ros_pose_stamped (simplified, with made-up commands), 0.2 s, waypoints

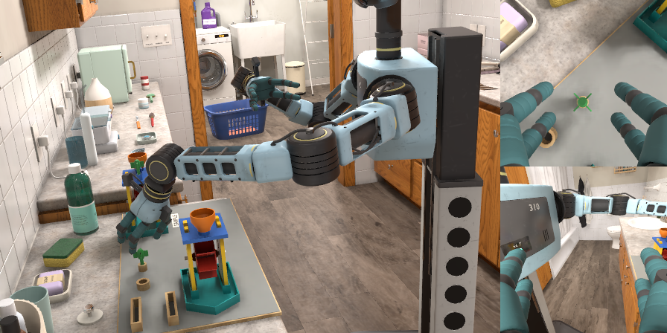R 348 -107 307, -48 88 -7, 88 47 -7, 112, tips 19 -66 131, 19 66 131, -19 66 131, -19 -66 131. L 648 322 97, 45 -25 -86, -48 -88 0, 61, tips 19 39 131, 19 -38 131, -19 -39 131, -19 39 131. Camera 259 1440 644, 11 -94 -33, -99 -9 -8
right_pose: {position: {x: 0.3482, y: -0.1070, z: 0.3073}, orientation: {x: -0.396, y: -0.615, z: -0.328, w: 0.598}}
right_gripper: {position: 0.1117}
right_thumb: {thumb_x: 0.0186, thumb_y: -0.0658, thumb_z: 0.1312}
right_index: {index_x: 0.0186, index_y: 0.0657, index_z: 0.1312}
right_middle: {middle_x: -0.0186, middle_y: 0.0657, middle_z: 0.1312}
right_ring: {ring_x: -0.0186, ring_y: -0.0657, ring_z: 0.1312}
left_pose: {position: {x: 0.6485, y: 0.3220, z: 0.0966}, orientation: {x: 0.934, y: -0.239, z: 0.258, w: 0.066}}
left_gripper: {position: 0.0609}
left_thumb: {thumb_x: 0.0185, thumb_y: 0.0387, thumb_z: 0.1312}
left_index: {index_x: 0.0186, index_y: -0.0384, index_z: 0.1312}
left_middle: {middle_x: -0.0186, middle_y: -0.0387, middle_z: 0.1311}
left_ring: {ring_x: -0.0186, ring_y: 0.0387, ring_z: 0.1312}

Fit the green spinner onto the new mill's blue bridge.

right_pose: {position: {x: 0.3480, y: -0.1070, z: 0.3073}, orientation: {x: -0.395, y: -0.615, z: -0.328, w: 0.598}}
left_pose: {position: {x: 0.6606, y: 0.3169, z: 0.0763}, orientation: {x: 0.934, y: -0.239, z: 0.258, w: 0.066}}
left_gripper: {position: 0.0366}
left_thumb: {thumb_x: 0.0185, thumb_y: 0.0258, thumb_z: 0.1313}
left_index: {index_x: 0.0186, index_y: -0.0257, index_z: 0.1312}
left_middle: {middle_x: -0.0186, middle_y: -0.0260, middle_z: 0.1312}
left_ring: {ring_x: -0.0186, ring_y: 0.0260, ring_z: 0.1313}
